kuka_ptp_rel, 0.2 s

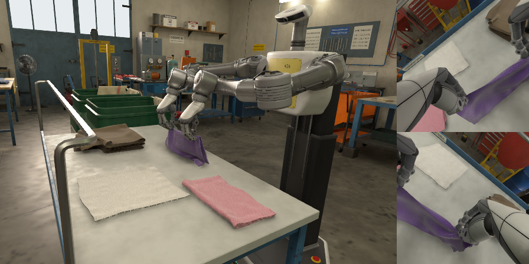R joints 63 59 -67 119 63 -78 64, 598 -189 930, -31 -5 -95, 93 16 -32, 0, tips 19 51 132, 28 61 136, 7 62 137, -11 53 131. L joints 74 36 -75 116 61 -92 104, 565 6 930, -32 -5 -95, -93 -16 32, 0, tips 19 -51 131, 18 -66 136, 5 -60 135, -11 -56 132. Torso joints 719. Base. Camera 977 976 1236, -40 -88 -26, -92 40 4

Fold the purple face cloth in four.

R: PTP_REL {A1 0.95, A2 -2.74, A3 -0.67, A4 -5.48, A5 3.17, A6 -0.51, A7 -3.11}
L: PTP_REL {A1 -0.77, A2 -0.60, A3 0.61, A4 -4.57, A5 2.66, A6 2.11, A7 -3.98}
